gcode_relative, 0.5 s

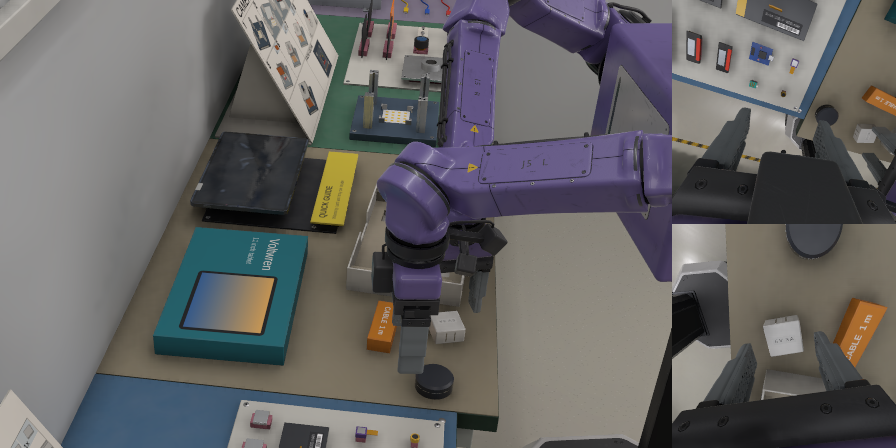R 395 101 57, 0 0 -100, 99 10 0, 66. L 496 322 182, 0 0 -100, -6 -100 0, 74. Base. Camera 675 1182 919, -9 -83 -55, -100 9 3

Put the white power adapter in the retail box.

T1 G91 G1 X0.7 Y0.1 Z-20.0
